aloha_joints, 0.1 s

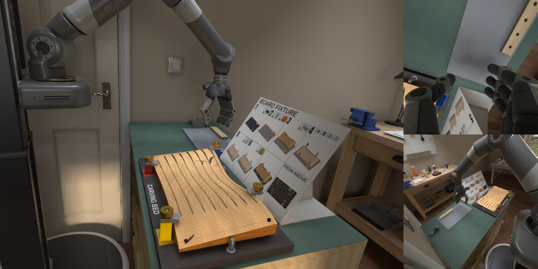R joints 25 44 17 89 -31 58 -24, 657 -136 131, 0 0 -100, 99 12 0, 69, tips 0 -47 176, 30 45 178, 0 45 178, -30 45 178. Torso joints 854. Base. Camera 71 -995 407, 49 81 -32, 87 -49 9
[0.434, 0.767, 0.302, 1.547, -0.547, 1.020, -0.424, 0.45, 0.000, -0.047, 0.176, 0.030, 0.045, 0.178, 0.000, 0.045, 0.178, -0.030, 0.045, 0.178, 0.854, 0.000, 0.000, 0.000]

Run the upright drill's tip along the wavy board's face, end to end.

[0.344, 0.828, 0.315, 1.437, -0.576, 1.070, -0.347, 0.46, 0.000, -0.047, 0.176, 0.030, 0.046, 0.178, 0.000, 0.046, 0.178, -0.030, 0.046, 0.178, 0.855, 0.000, 0.000, 0.000]
